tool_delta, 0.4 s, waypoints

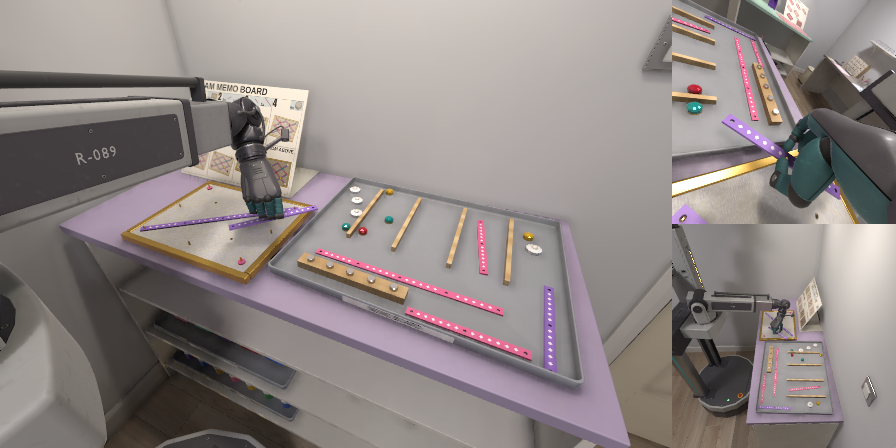R -137 394 571, 8 100 3, 35 -1 -94, 0, tips 18 35 104, 19 59 104, 7 33 76, -8 29 69, -17 31 61. Base. Camera 458, -1 58 81, 100 1 0

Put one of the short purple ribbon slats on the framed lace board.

R409479494500501513500t500502498i500497498m500500500r500500498l500500501 B500500500
